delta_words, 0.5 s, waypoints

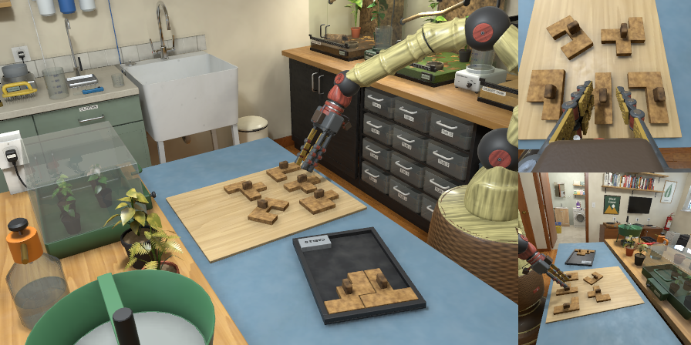R 104 654 1375, -52 82 -26, -47 -2 88, 40. Base. Camera 1524, -3 44 90, 100 6 0

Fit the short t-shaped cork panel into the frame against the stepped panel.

R left 2 down 12 near 7 cw 1 tipright 1 close 12 B500500500
